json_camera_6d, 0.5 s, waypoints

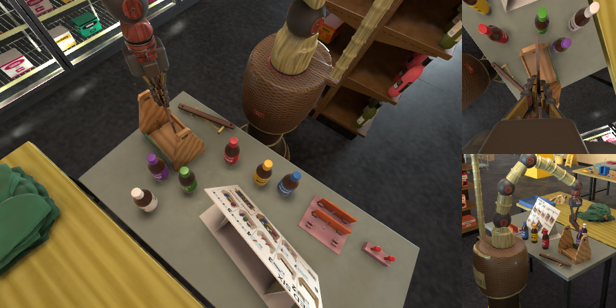R -212 -167 636, -5 45 89, -90 38 -24, 5. Base. Camera 812, 6 -44 -89
{"arm": {"position": [-0.212, -0.167, 0.636], "rotation": [0.443, 0.810, -0.383, -0.895, 0.376, -0.240], "gripper": 0.005}, "base": [0.000, 0.000, 0.000]}

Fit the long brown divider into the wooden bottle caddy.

{"arm": {"position": [-0.239, -0.102, 0.793], "rotation": [0.692, 0.668, -0.275, -0.720, 0.603, -0.344], "gripper": 0.000}, "base": [0.000, 0.000, 0.000]}
